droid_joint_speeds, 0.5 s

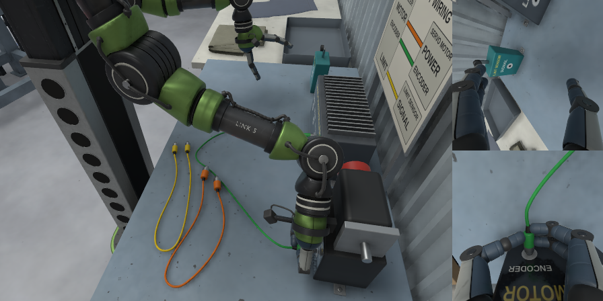R joints 9 18 58 -41 -72 -91, 548 -368 46, -2 0 -100, -5 100 0, 7, tips 0 -11 127, 12 11 130, -12 14 130. L joints 12 -21 114 10 -88 7, 431 270 145, 70 10 -71, -64 -35 -68, 126, tips 0 75 145, 12 -74 147, -12 -74 147. Torso joints 844. Base. Camera 469 -669 645, -16 68 -71, 98 19 -4

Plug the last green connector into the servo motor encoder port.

[-0.01, 0.09, -0.15, -0.01, 0.03, 0.04, 1.00, 0.000, 0.000, 0.000, 0.000, 0.000, 0.000, 0.000, 0.000, 0.000, 0.00, 0.01, -0.01, 0.00, 0.00, 0.00, 0.00, 0.000, 0.000, 0.000, 0.000, 0.000, 0.000, 0.000, 0.000, 0.000, 0.000, 0.000, 0.000, 0.000]
